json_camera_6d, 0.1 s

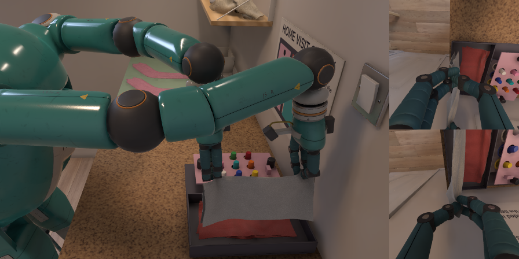R 230 95 639, 15 84 52, -5 -52 85, 0, tips 0 4 141, 12 13 145, -12 16 145. L 35 96 638, 8 90 42, -5 -42 91, 0, tips 0 2 140, 12 2 141, -12 8 143. Base. Camera 1411, 3 -85 -52
{"right": {"position": [0.230, 0.095, 0.639], "rotation": [-0.988, 0.153, 0.032, -0.053, -0.521, 0.852], "gripper": 0.000, "thumb": [0.000, 0.004, 0.141], "index": [0.012, 0.013, 0.145], "middle": [-0.012, 0.016, 0.145]}, "left": {"position": [0.035, 0.096, 0.638], "rotation": [-0.995, 0.095, -0.012, -0.051, -0.419, 0.906], "gripper": 0.000, "thumb": [0.000, 0.002, 0.140], "index": [0.012, 0.002, 0.141], "middle": [-0.012, 0.008, 0.143]}, "base": [0.000, 0.000, 0.000]}

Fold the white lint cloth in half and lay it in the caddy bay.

{"right": {"position": [0.229, 0.094, 0.640], "rotation": [-0.988, 0.154, 0.032, -0.053, -0.520, 0.853], "gripper": 0.000, "thumb": [0.000, 0.024, 0.127], "index": [0.012, -0.008, 0.136], "middle": [-0.012, -0.001, 0.138]}, "left": {"position": [0.034, 0.095, 0.639], "rotation": [-0.995, 0.096, -0.012, -0.051, -0.418, 0.907], "gripper": 0.000, "thumb": [0.000, -0.013, 0.130], "index": [0.012, 0.012, 0.135], "middle": [-0.012, 0.022, 0.133]}, "base": [0.000, 0.001, 0.000]}
